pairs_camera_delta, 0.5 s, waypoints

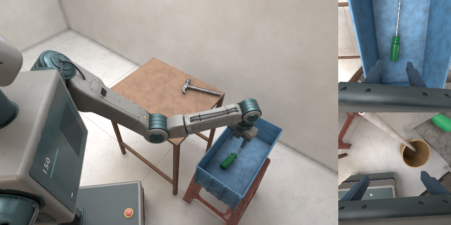R 101 523 760, 1 64 77, 10 76 -64, 110. L 301 126 980, 1 64 76, 69 55 -47, 50. Camera 1486, -1 -64 -77

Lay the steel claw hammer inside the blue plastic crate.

R: position x=+0 y=+0 z=+0 rotation rx=+0.0 ry=+0.1 rz=+0.0 | L: position x=-19 y=-94 z=+28 rotation rx=+0.1 ry=+9.3 rz=+11.2
